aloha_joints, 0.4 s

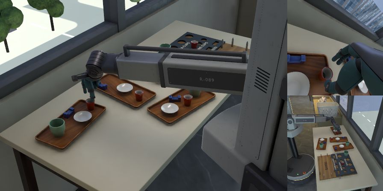R joints -35 82 142 -29 -57 53, 668 354 899, 0 0 -100, 99 -13 0, 53, tips 15 13 122, 24 81 123, 6 81 123, -8 31 78, -18 32 70. Torso joints 680. Base. Camera -565 811 1755, 72 -42 -56, -51 -86 -2
[-0.608, 1.440, 0.142, -0.506, -0.989, 0.920, 0.56, 0.015, 0.013, 0.122, 0.024, 0.081, 0.123, 0.006, 0.081, 0.123, -0.008, 0.031, 0.078, -0.018, 0.032, 0.070, 0.680, 0.000, 0.000, 0.000]

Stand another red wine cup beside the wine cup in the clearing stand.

[-0.609, 1.427, 0.143, -0.510, -0.978, 0.928, 0.56, 0.015, 0.013, 0.122, 0.024, 0.080, 0.123, 0.006, 0.080, 0.123, -0.008, 0.031, 0.077, -0.018, 0.032, 0.071, 0.680, 0.000, 0.000, 0.000]
